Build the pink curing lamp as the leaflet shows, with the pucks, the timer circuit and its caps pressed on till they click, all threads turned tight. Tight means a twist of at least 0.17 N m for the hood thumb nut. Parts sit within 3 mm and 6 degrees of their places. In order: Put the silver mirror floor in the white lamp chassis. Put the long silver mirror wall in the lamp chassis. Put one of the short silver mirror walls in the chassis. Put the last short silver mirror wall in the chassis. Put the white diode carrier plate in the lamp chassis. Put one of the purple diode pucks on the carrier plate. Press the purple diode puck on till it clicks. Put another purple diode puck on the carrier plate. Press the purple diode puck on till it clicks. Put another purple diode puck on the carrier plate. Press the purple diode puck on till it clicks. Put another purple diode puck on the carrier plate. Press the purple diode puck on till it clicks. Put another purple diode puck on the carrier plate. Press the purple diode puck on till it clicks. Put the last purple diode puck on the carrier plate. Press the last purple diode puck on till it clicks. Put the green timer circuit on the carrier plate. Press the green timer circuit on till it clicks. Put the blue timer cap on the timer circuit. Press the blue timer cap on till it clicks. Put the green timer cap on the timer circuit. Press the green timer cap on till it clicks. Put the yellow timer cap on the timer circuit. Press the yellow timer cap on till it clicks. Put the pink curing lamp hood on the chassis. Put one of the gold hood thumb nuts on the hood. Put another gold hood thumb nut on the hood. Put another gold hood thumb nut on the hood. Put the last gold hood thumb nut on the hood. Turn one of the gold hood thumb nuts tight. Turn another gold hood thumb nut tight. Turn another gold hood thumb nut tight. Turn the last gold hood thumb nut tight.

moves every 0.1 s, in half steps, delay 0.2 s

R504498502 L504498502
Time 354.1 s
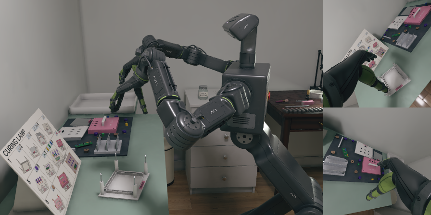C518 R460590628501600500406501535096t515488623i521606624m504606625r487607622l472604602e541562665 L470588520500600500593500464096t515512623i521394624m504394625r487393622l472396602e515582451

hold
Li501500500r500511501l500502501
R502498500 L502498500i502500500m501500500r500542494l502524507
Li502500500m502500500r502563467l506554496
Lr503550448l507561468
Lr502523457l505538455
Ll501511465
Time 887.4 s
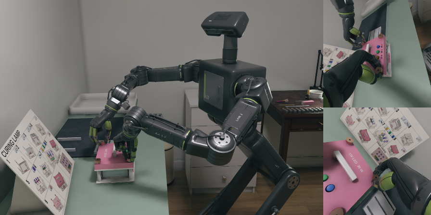C518 R433637557501600501406501467016t516531624i523562625m507563625r490541557l478541552e470584640 L467636519501600500532500405016t517470624i524439625m506438625r490459557l479460552e541603471

R502496504500592500500t500506499i500498500m500496499e499502414 L502496500500594500500t499492498i499505499m500505498
R502496504502572500500t500501500i499500500m501500500r500499500l500499500 L502496500502572500500t500499500i500501500m500501500
R504496504502538500500t500499500i499502500m501502500r500499501 L502496500500536500500t500502500i500498500m500498500
R504498502500492500500t500498500i500504500m500504500 L502498502500492500500t500504500i500496500m500496500
R502498500500450500500t500495499i500507500m500507500r500500502l501500501 L502498502500452500500t499507500i500493500m500493500r500500502l500500502e535512465
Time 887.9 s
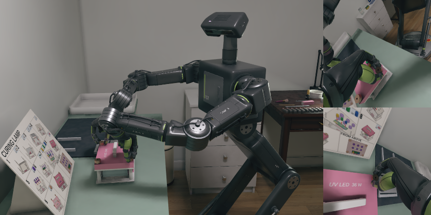C518 R433637557500600501407500537020t516529625i523563625m507564625r490541557l478541551e470585623 L467636519500600501463501407019t517471624i524437626m506437625r490459557l478459552e527597484

R502498500500420500500t500494499i500507500r500500504l501499503 L504498502498420500500i500493500m500494500r500500504l501502503
R502496500500404500500i500503500 L502498500498404500500t499503500i500496500r500501503l500502505
R504498502500398500500t499498500m499501500r499501505l500499506e505494581 L502498500500400502500r500501506l500501503
R502498502500402500500i501500500r500500504 L502498502502402502500t499500500l500500503
R502498500498408500500r500501503e508492551 L502498502502408502500r500500504l500499503
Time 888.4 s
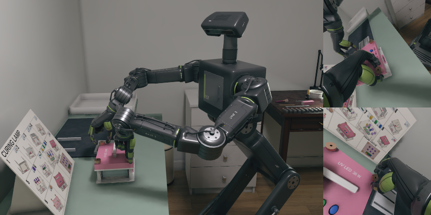C518 R433637557501600502406502466032t516523624i523570625m507571625r490541561l479540555e470584640 L467636519500600500533499406032t516477624i524430626m506430625r490460561l478461556e541603471

R502498500498414500500r500500502l500500502 L500498502500414500500m501500500r500500502l501500502
R500496500498420500500 L500498502500420500500e520524498
R500498500498422500500r500499501l501500501 L502498502502424500500r500500501l501500501
R502498500498424500500r500499501 L502498500500424500500l500500501
R502498500500422500500 L500498500500422500500
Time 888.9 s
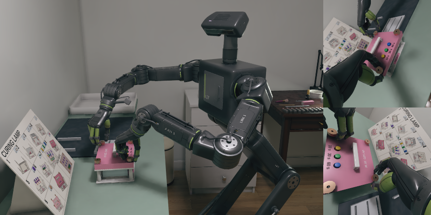C518 R433637557501600502459502409033t515523624i524570625m506571625r490541565l478539559e471584648 L467636519500600501591500458033t515477624i524430626m507430625r490460566l479461559e550607467

R502500500500418500500t500503500i500498500m500496500 L500498500500418500500t500497500i500504500m500503500
R504500500500410500500t500505500i500497500m500495500 L502498500500412500500t500495500i500506500m500505500
R504500500500404500500i500497500m500495500 L502498500498406500500i500506500
R504498500498416500500t500504500i500497500m500495500 L502498500498416500500t500496500i500505500m500505500
R504496500500438502500t500504500i500497500m500496500 L502498500498436500500t500496500m500504500
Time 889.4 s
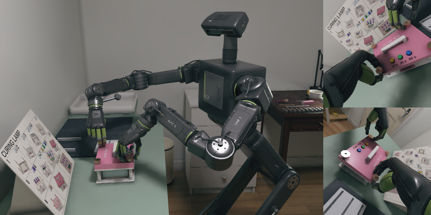C518 R433637557502600502538501407025t515527624i524568625m506566625r490540566l479539560e470589632 L467636519500600501593500536024t515473624i524435626m507434625r490460566l478461560e542611475

R504496500500464502500t500499500i500496500 L502498500498464500500t500497499i500502499m500501499
L502498500t501492498i499504499m499502499r500500498l501500498
Rt499504499i499501500m500499499 L502498500500498500500t501487496i499506498m499505498r500500497
Rt500510498i499499500m500496499r500500498l500500498 L502498500t501489497i499505498m500504498l501500497
Rt501514497i499497499m500495498r500500497 L502498498500502500500t501490498i499505499m500504499r500500497
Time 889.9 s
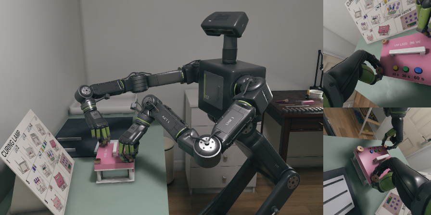C518 R434636556502600500564499423021t515526624i524564625m506562625r490540566l479539560e471587621 L467636519499600500578500563018t515471624i523438625m506437625r490460564l479461558e537613481

R502498500502516500500m500494498r500500497l501500497 L502498498500518500500t501489498i499506499r500500497l501500498
R502498500500540500500t500513496i500497499r500500497 L502498498500538500500t501489497m500504499r500500497l500500498
R502498500500566502500t500513496m500493497r500500497l501500498e497510584 L502498498500564498500t501487496i499506498m500504498r500500497l500500498
R502496500500588502500t500514496i500496499m500492497r500500497l500500498 L502498500500588498500i499507497l500500498
R502496500500592500500m499491496r500500497l500500498 L502498498502592500500t500486496m500505498r500499497l500499498
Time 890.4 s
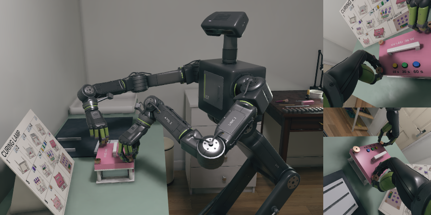C518 R433637557501600502540501408017t516530624i523562624m506562625r490540562l479539556e470589632 L467636519500600500592500539017t516470624i523439626m506438625r490460560l479461555e541612475

R502496500498586500500t501515496i499495499m499490496l500500498e505484561 L502498498502586502500t500485495i499508497m500506498l500499498
R500496500498582500500m499489496r500501497l500501498 L502498498502582502500l500499498
R500496500498578500500t501516496l500501498 L502496500502580500500r500499499
R500496500498576500500t501516495l500501498 L502496500500576500500l500499499
R500496502500578500500 L502498500500578500500r499499499
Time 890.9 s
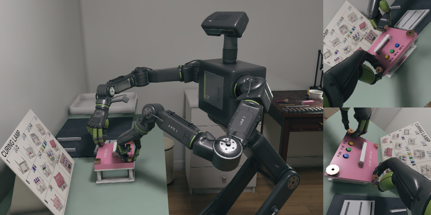C518 R434637557501600501461502408016t516530624i523562625m506562625r490541558l479540553e471585648 L467636519500600501592500460017t516469624i524438625m506438625r490459557l478459552e550607467

R502496502500582500500t501515496m500490496r500501499l500501499 L502496500502582500500t499486496i498509497r499499499
R500498500500586500500t500512496i499496498m500491496 L502496500502586500500
R500498502500594500500t500511497i499497499m500492497r499501499 L502498500500594500500
R502496502500600500500t500511497m499492496r499502499 L502498500500600500500
R502498502500602500500t500514496i499496499m499490496 L504496500500602500500
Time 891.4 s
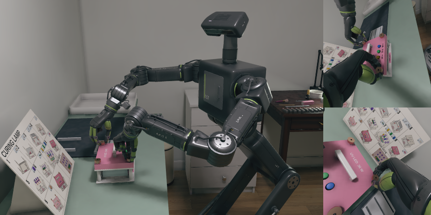C518 R433637557501600501407501463017t516530624i523562624m507562626r490542556l478541551e470584641 L467636519500600500536500407017t515469624i523438625m506437625r490458556l478458551e542604471

R502498502500596500500t500510497i500497499m500493497r500501500e499502414 L504496500500596500500t500491497i499506498m500505498
R502498504500576500500t500502500i500499500m500499500r500499500 L504496500500576500500t500498500i500501500m500501500
R504496504502546500500t500499500i500502500m500502500 L504496500500546500500t501501500i500498500m500499500
R504496502502502500500t500497500i500504500m500504500r500499500 L504496500498500500500t500503500i500496500m500497500
R502498500500458500500t500495500i500507500m500509500r500499501l500500501 L502498502498458500500t500506500i500493500m500494500r500500501l500500501
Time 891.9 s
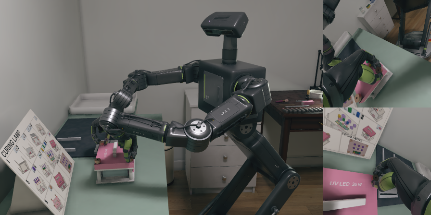C518 R433637557500600501407500537019t516528625i523563625m506563626r490542556l478542551e470585623 L467636519500600501462501407019t515471624i523437625m506436625r490458556l478458551e527598484

R502498500500424500500t500494500i500507501r500500503l500499504 L502498502500426500500t500506500m500493500r500500503e550524452
R502498500500406500500t500496500i500504501m500504500r500499503l500499503 L502498502500406500500t500504500m500496500r500501503l501502505
R502496502500400500500t499499500r500499507l501498505e503490579 L502498500500398500500r500502507l500501503
R502498502500400500500r500499505l500500503 L500498500500400500500i500499500r500501505l501503504
R502496500498406500500r500500504l500500503 L500496502502408502500r500500504l501502503
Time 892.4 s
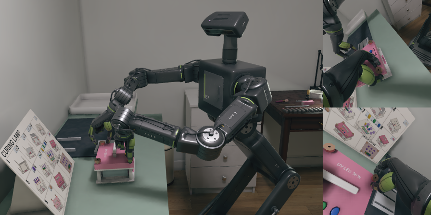C518 R433637557501600502405501470033t515523625i523570626m506571626r490541560l478540555e470584639 L467636519500600500530500405032t515477624i523430625m506429625r490459561l478460555e541604472

R502498500498412500500r500500502l500500502e505492533 L502498502502414502500r500500502l501501503
R500498500498418500500r500500502 L502500500500418500500r500500502
R500496500498422500500r500500502 L502498500500422500500
R502498500498424500500l501500501 L502498502500424500500l500499501
R502498500500424500500 L500498500500424500500
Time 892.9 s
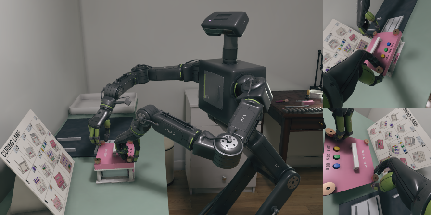C518 R433637557501600502457502410032t515523625i523570626m506571626r490540565l478540559e471583648 L467636519500600500590500456033t515477624i524429625m506429625r490460566l479461558e550606466

R502498502500424500500 L500498500500424500500
R502498500500416500500t500506500i500494500m500494500l500499501 L502498500500418500500t500496500i500505500m500505500
R504500500500406500500 L502498500500406500500
R506498499498412500500t500506500i500494500m500494500 L500498500500412500500i500505500m500505500e448510550
R504498500500430500500t500502499i500498499m500499499 L502498500500430500500t500497500i500505500m500505500
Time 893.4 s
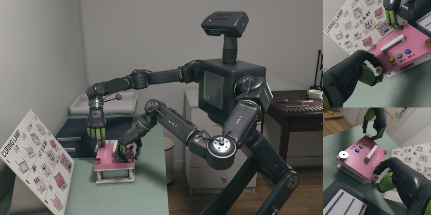C518 R433637557502600502533501406024t515527625i523566626m506567626r490540566l479539560e470588634 L467636519500600501595500532026t515474624i524433625m506433625r490460566l478461559e543610473

R502498500500466502500t500507498i500497499m500497499r500500499l501500499 L502498500498466500500t500497500
R502496500500512502500t501514496i500495498m500495498r500500497l501500497 L502498502498512500500t500497500
R502496502502554502500t501518494i499493498m500493497 L502498500500554500500t500499500
R502496500502582502500t501517495r500500497l501500497 L504498500500584500500t501492498i499504498m500504498r500500499l501500499
R500496498500592502500i499493498m499493497r500500497l501500497e504494589 L504498500500592500500t501486496i499507498m500507497r500500497l501500497
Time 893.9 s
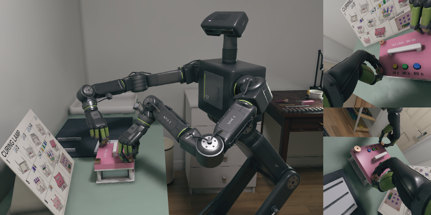C518 R433637557502600501544501410017t515530624i524562625m507563625r490540564l479539558e470589630 L466636519500600501590500543020t515472624i524438626m506437625r490460566l478461559e541610475

R500496498498588502500r500500497 L502498498500588500500t500484496i499508498m499507497
R500494500498584500500t501512497i499494499m499494498r500500497l500500498 L502496498502584500500t499485496i499509498m499508497r500500497l501500497
R500494500498580500500t501511497i499496499m500495498r500500497l500500498 L502496498502580500500r500500497
R500496500498576500500t502512496i499494498m500494498l500501498 L500498498502576500500i499509497m500509497l500500498
R500496502500578500500t502515495i499493497m500493497r500501498l500501498 L502498498502578500500t499487496m500508497r500500497l500500498
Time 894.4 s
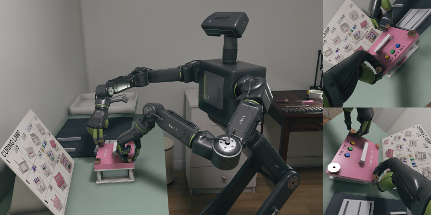C518 R433637557501600501465502406017t515531624i524562625m506563624r490540560l479539554e471585648 L467636519500600500593500465016t516470624i524439626m506438625r490460562l479461555e550606466

R500496502500582500500r500501498 L502496498502582500500t498488496i499507497m500507497l500500498
R500496500500584500500t501512496i498493498l500501499 L502498498500584500500t498489497i499507498r500499497l500499498
R500496502500592500500t502514496i498493498m500492497r499501499 L502498500500590500500i499506498l500499498
R500496502500598500500t501509498i499495499m500495499l500501499 L502496500500598500500t499487496i498507498r500499498
R500496502500602500500r500501499l500501499 L502496500502602500500m500508497r500499498l500499499
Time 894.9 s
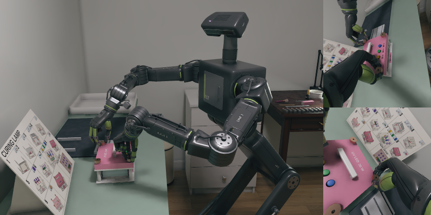C518 R433637557501600501409501458016t516531624i523562625m506563624r490541557l479541552e470583642 L467636519500600500542500409017t516470624i524439625m506438625r490459558l479460552e543604470

R502496502500600500500t500508498i499496499m500496499r500501499 L502496500502600500500t499490497i499506498m500506498r500499499
R502496504500582500500t500504499i499499499m500499499e503502424 L502496500502584500500t500496499i500502499m500502499e437464557
R504496504502558500500t500501500i500501500m500500499r500499501l500499501 L504496500500558500500t500501500i501499500m500499500r500501501l500501501
R504496504502514500500t501499500i500503500m500502500r500499501 L504496502498514500500t500503500i500497500m500497500
R504498502500470500500t501497499i500505500m500505500 L504496502498472500500t500505500i500495500m500495500
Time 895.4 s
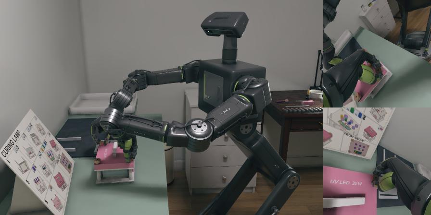C518 R433637557500600501407500536019t515529624i523562625m507563625r490542556l478541551e470585623 L467636519500600501463501407018t516471624i524438625m506437625r490459557l478459551e527597483

R502498502500434500500t500495499i500506500m500506500r500499502l501500502 L502498500500434500500t499507500i500492500m500492500r500500502l501501503
R502498500500410500500t499495500r500500504e499494578 L502498502500410500500t499504500i500494500m500495500r500500506l501501504
R502498500500400500500i500503501r500499503l501499505 L502498502500400500500l500500502
R502498500500400500500m500501501r500500506 L502498500500400502500r500501503l500500502
R502498500498404500500i500501500l500499502e507496557 L500498500500406502500r500500502l500500502e558508459
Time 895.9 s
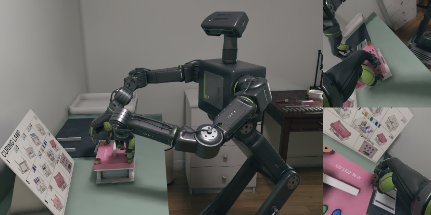C518 R433637557501600502403501476031t516523624i524569625m507570625r490540560l479540554e470584638 L467636519501600500524500403033t515477624i524430625m506430625r490460562l479461555e539602472

R502498500498410500500l500500502e506486543 L500498502502412500500r500500502
R500496500498416500500r500500502 L502498502502418500500l500500502e527522492
R500496500498422500500l500500502 L502498502500422500500r500500502
R502498500498424500500 L502500500500422500500l500500502
R502500500500424500500l500500501 L500498500500422500500
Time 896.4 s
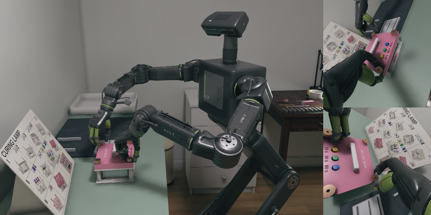C518 R433637557501600502452502412032t515523624i524570625m507570626r490540566l479539558e471583648 L467636519500600500587500451033t515477624i524430625m506430625r490460565l478461558e550606466

R502498500500422500500 L500498500500422500500l501500501
R504498500500418500500t500505500i500496500m500494500 L502498500500420500500t500496500i500504500m500505500
R504498500500410500500 L502500500500412500500
R504500500498408500500i500496500m500494500 L502498500498408500500t500496500i500504500m500505500
R504498500498424502500t499504500i500496500m500496500 L502498500498424500500t500497500i500505500m500505500
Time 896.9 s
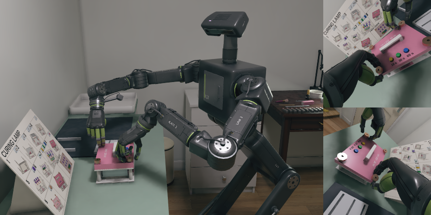C518 R433637557502600502527501404025t516526624i524567625m507566626r490540566l478539559e470588636 L467636519500600501597500526027t515475624i524433625m506433625r490460566l479461559e544610473

R504498500500448502500t499504500i500496500 L502498500498448500500t500497500
R502496500502474502500t500502499i500500499m500498499 L502498500498474500500t500499500m500502500
R502496500t500508498i500498499m499496498r500500498l501500499 Lt500496499i499501499m500502499r500500499
Rt500515496i499496499m499493497r500500497l501500497 Lt501490498i499504499m500505498r500500497l500500498
R502498500500500500500t500517495i499494499 Lt501486496i499505498m500506497
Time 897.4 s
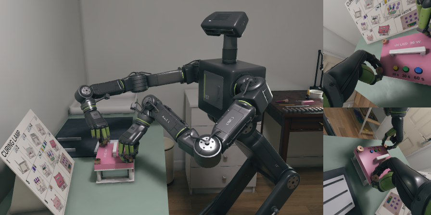C518 R434637557501600501564500423020t516528624i524564624m506562625r490540565l479539559e471587621 L467636519499600500578500563020t515472624i524437625m506437625r490460566l479461559e537612481

Rt500517495i499494499m500492497r500500497l501500497 Li499506498r500500497l501500497
Rm500491497r500500497 L502498500t501486496i499507498m500507497r500500497
Rl500500498 Ll501500498
R504498500500506502500t500523492i499492497m500488495r500500497l500500498 L502496500502506500500t502481494i499509498m499510497r500500497l500500498
R502498500502520502500t501527490i499490496m499487494l500500498 L502496500502520500500t502477492i498511497m499511496l500500498
